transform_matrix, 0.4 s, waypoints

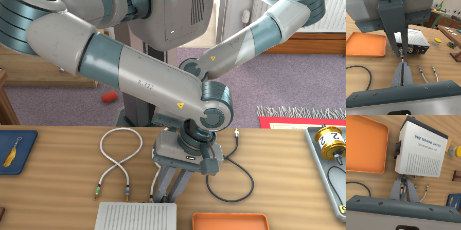R 565 -444 56, -12 -34 -93, -61 -72 34, 17. L 521 -408 49, 44 -70 -57, -65 -68 34, 4. Camera 880 -677 677, -56 46 -69, 63 78 0
right matrix: 0.787 -0.605 -0.118 0.565 -0.605 -0.721 -0.337 -0.444 0.118 0.337 -0.934 0.056; gripper: 0.017
left matrix: 0.627 -0.645 0.437 0.521 -0.218 -0.684 -0.696 -0.408 0.748 0.341 -0.569 0.049; gripper: 0.004

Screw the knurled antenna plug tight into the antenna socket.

right matrix: 0.741 -0.621 0.254 0.564 -0.661 -0.741 0.119 -0.446 0.114 -0.256 -0.960 0.056; gripper: 0.012
left matrix: 0.627 -0.644 0.438 0.522 -0.217 -0.685 -0.696 -0.408 0.748 0.342 -0.569 0.049; gripper: 0.000
